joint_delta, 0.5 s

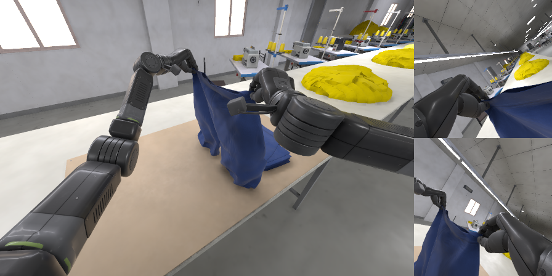R joints 97 34 -76 124 -163 83 -92, 524 -41 441, 75 22 -63, 65 -4 76, 0, tips 18 48 123, 23 61 126, 6 43 124, -12 47 122, -28 49 109. L joints 79 14 -12 49 58 -46 -31, 781 193 438, 67 -34 -66, -59 29 -76, 0, tips 16 -39 125, 22 -51 126, 3 -46 125, -12 -47 122, -28 -49 109. Torso joints 312. Base. Head 10 36. Camera 94 16 610, 78 14 -61, 17 -98 0

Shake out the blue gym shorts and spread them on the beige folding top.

R490424468532502602556501t502526485i497480492m498496497l500501500 L428564519593548416491500t503467483i496521490m502508495r500500500l500499500 B500500500
